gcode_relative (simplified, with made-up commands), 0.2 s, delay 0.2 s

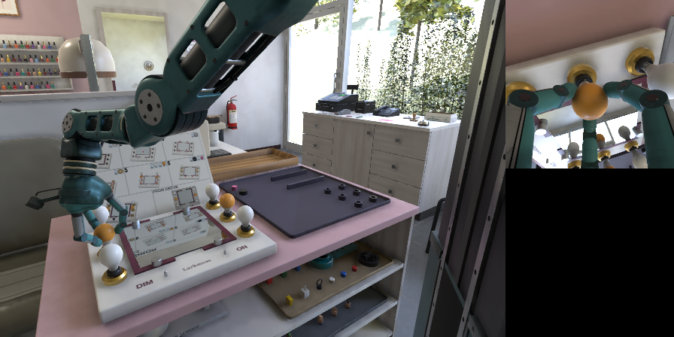R 586 -95 92, 4 -26 -96, 17 -95 26, 38, tips 0 -26 152, 24 14 152, -25 14 152. Base. Camera 64 347 427, 32 -90 -30, -95 -32 -2

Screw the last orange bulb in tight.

G91 G1 X0.7 Y-0.5 Z-0.2 A0.0 B0.0 C-18.4 S23.1
